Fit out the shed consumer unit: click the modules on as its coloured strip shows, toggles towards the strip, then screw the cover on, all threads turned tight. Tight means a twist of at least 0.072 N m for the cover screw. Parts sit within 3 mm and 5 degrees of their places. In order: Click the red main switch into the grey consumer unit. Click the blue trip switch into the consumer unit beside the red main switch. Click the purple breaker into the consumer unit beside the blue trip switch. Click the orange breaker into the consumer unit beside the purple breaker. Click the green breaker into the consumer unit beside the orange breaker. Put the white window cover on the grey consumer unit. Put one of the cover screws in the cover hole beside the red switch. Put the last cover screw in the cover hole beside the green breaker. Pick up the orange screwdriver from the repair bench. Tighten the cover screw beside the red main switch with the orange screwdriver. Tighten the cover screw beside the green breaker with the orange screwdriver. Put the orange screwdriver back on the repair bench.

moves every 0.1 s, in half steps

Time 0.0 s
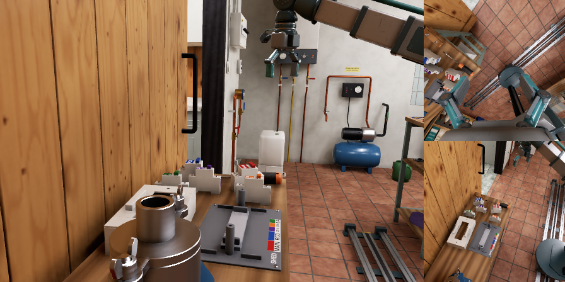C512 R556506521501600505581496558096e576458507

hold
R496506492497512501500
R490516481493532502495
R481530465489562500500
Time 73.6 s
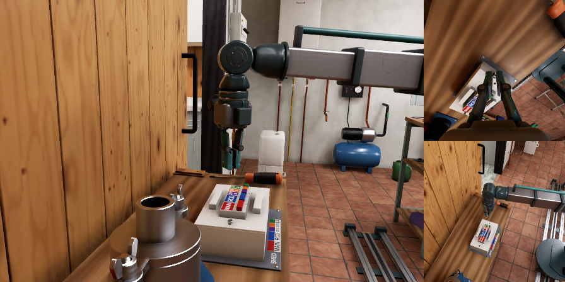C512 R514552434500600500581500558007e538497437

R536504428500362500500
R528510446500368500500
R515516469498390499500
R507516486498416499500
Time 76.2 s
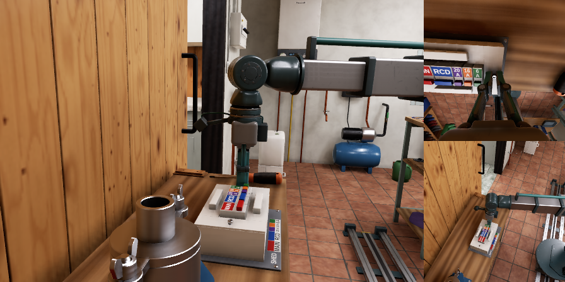C512 R519560425500600500509500600007e544503428

hold
hold
hold
R500502500500546500500
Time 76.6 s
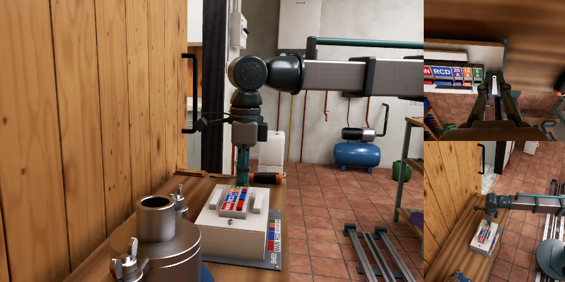C512 R519560425500600500510500599007e544503428

R500502500500592500500
R500502500500630500500
R500502500500644500500
R500502500500650500500
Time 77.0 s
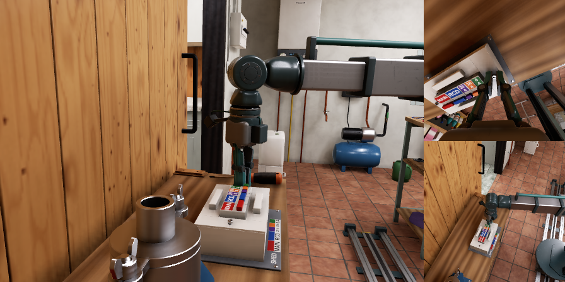C512 R519560425500600500570500572007e543503428

R500502500500652500500
R500502500500652500500
R500502500500650500500
R500502500500650500500
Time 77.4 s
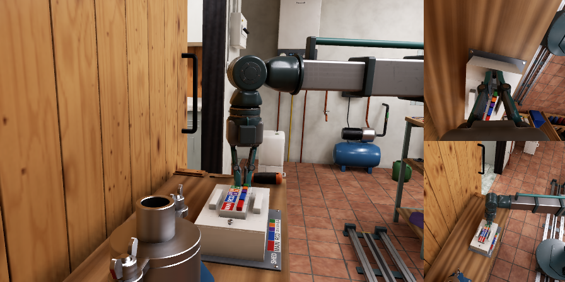C512 R519560425500600500600500497007e543503428

R500502500500650500500
R500502500500652500500
R500502500500652500500
R500502500500652500500
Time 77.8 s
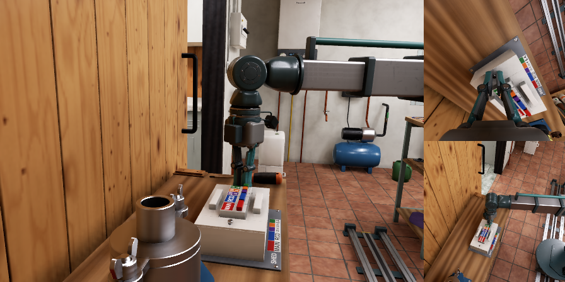C512 R519560425500600500565500424007e543503428

R500502500500652500500
R500502500500652500500
R500502500500650500500
R500502500502650501500
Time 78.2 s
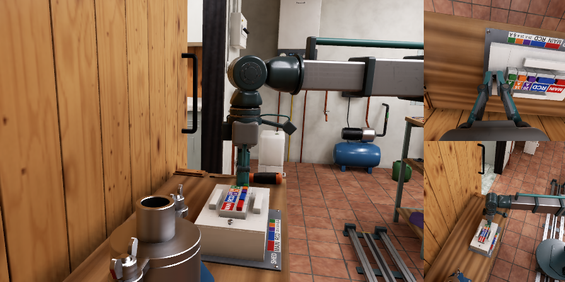C512 R519560425500600500487500401007e543503428

R500502500502650501500
R500502500500652500500
R500502500499652502500
R500502500499652502500
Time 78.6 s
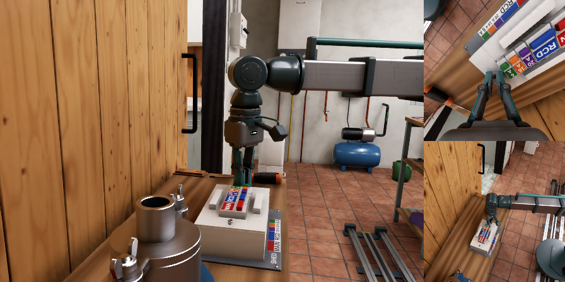C512 R519560425500600500418500443007e544503428

R500502500500652500500
R500502500500652500500
R500502500500650500500
R500502500500650500500
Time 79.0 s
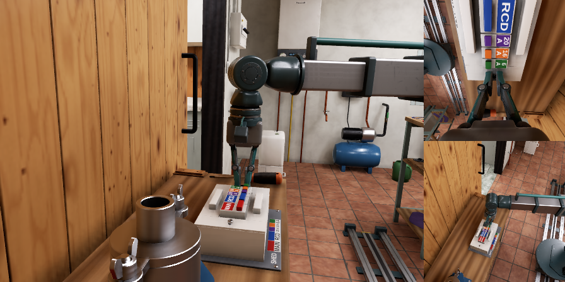C512 R519560425500600500403500522007e544503428

R500502500499650502500
R500502500499652502500
R500502500499644502500
R500502500500606500500
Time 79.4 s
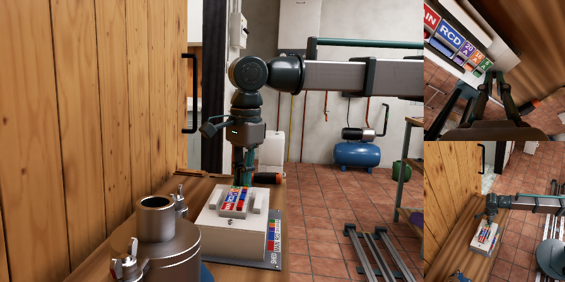C512 R519560425499600500449499586007e544503428

R500502500500560500500
hold
hold
hold
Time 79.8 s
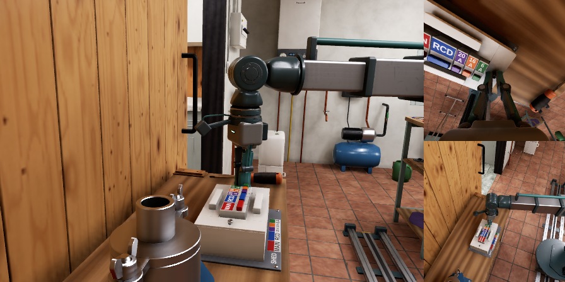C512 R519560425500600500465499594007e544503428

hold
R500502500500500500510
R500502500500500500508
hold
hold
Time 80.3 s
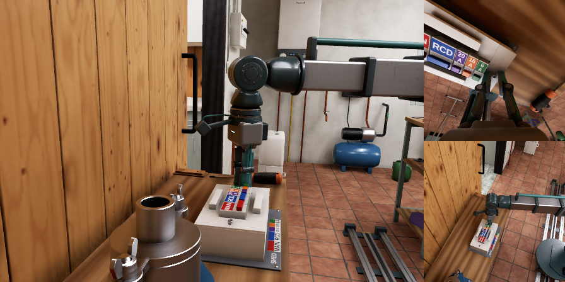C512 R519560425500600500465499594015e544504428

R500500500500498500500
hold
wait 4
R500496500
R500484500e500484500
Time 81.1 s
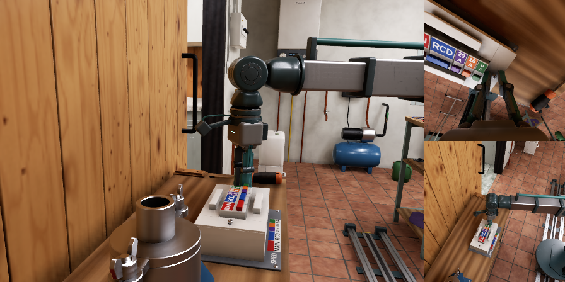C512 R519560425500600500465499594015e544503428

R500468500e498466499
R500448500e498448499
R500434500e498436499
R500434500e498434499
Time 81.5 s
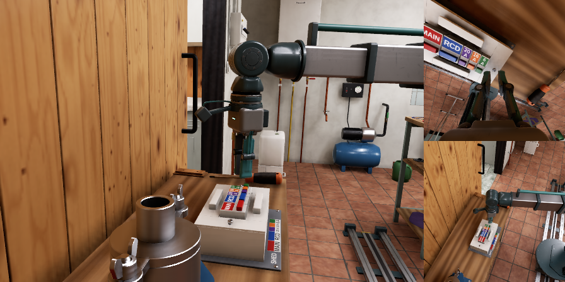C512 R519552425500600500465499594015e544497428

R500436500e498438499
R500446500e498446499
R500446500e498446499
R500448500e498448499
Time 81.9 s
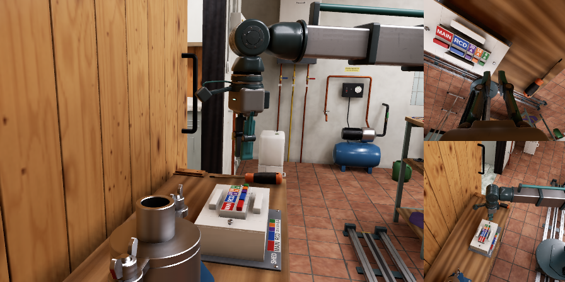C512 R519542425500600500465499594015e544487428

R500456500e500454500
R500472500
hold
hold
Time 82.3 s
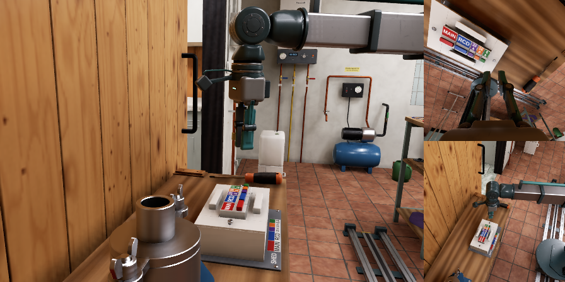C512 R519538425500600500465500594015e544481428

hold
R500506513500482506503
R500516530500460513508
R500526553503432522500
R501532568507410528509
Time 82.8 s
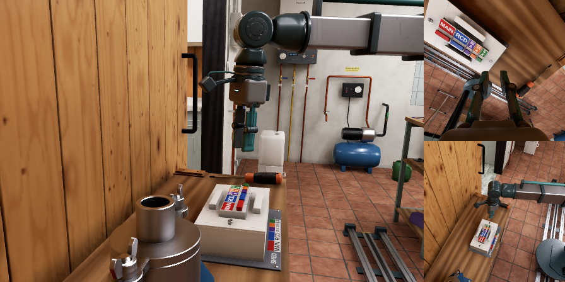C512 R518540429494600500449497586023e547483431

R503534580516394533500
R506532585523386538506
R509526588531382539500
R512522589538384537506
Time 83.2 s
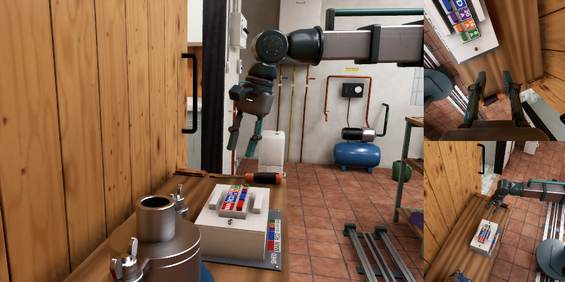C512 R519545442475597500412477542034e558489443

R515516588547386536500
R518510585554388534506
R523504585561392532500
R527498584567396533505
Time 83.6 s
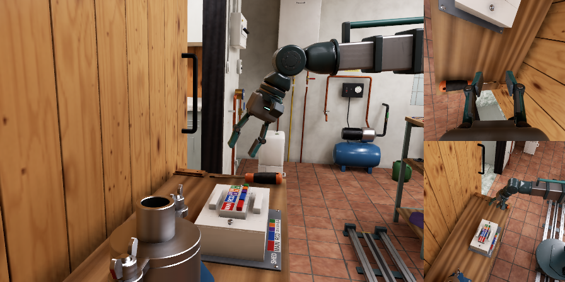C512 R521547456455589503413457476046e572494453

R532492584574400531500
R535488581581404529505
R534490576585412529500
R530498570588424532503
